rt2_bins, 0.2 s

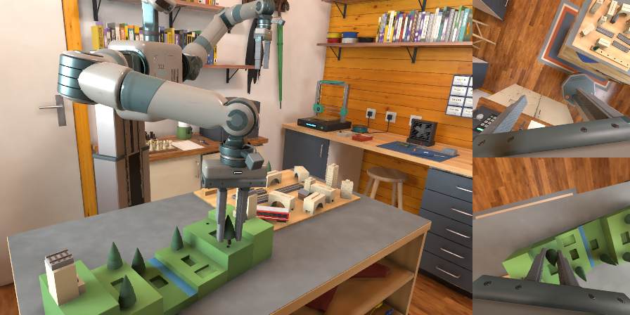R 612 -557 101, -4 -2 -100, -82 -58 4, 28. L 388 400 435, 0 0 -100, 0 -100 0, 128. Base. Camera 835 -1153 470, -32 90 -29, 94 35 4

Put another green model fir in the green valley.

0 128 129 127 124 135 128 253 128 128 128 128 128 128 0 128 128 128
